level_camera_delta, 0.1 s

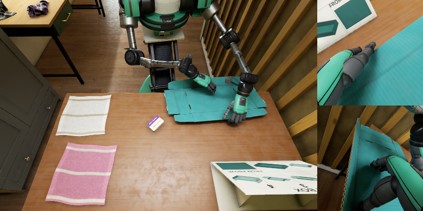R 269 755 616, 15 99 -2, 97 -15 -20, 96, tips 15 -12 123, 21 106 124, 3 107 125, -13 107 122, -28 104 102. L 377 765 436, -22 98 1, 7 0 100, 0, tips 64 -96 80, 23 -81 105, 4 -84 111, -13 -78 106, -32 -69 91. Base. Camera 774, 0 84 55, 100 0 0

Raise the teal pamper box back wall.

R500501500500500500500t499500500i500500500m500500500 L499501504500500500500t500500500i500500500m500500500r500500500l500500500 B500500500
